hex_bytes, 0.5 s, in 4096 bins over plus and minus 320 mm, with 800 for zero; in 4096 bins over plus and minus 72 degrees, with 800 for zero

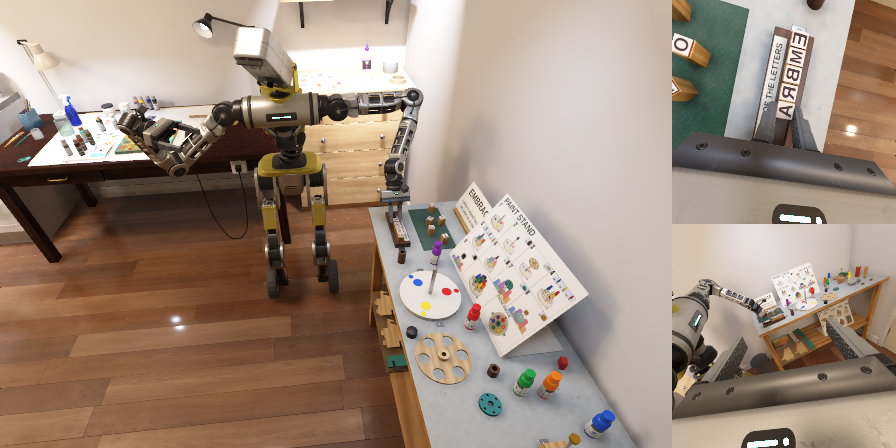R -508 569 1108, 96 19 -22, -23 3 -97, 110. L 218 941 1121, 4 88 -47, -100 0 -10, 21. Base. Camera 983, -1 65 76, 100 2 0

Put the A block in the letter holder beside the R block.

8008008008008008000007F9801811801805800B81800800800
